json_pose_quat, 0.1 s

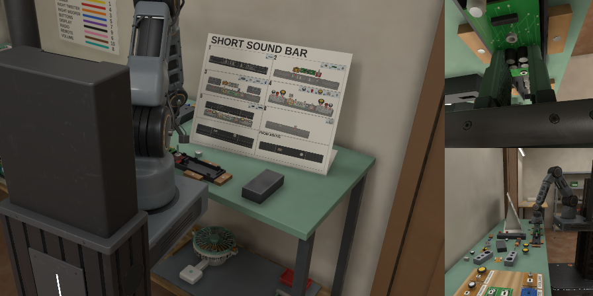R 399 187 45, 5 34 -94, -98 17 0, 21. Base. Camera -670 -526 695, 81 37 -46, 43 -90 4
{"arm": {"position": [0.399, 0.187, 0.045], "rotation": [0.131, -0.633, 0.755, 0.113], "gripper": 0.021}, "base": [0.000, 0.000, 0.000]}

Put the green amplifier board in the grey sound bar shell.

{"arm": {"position": [0.399, 0.187, 0.041], "gripper": 0.000}}
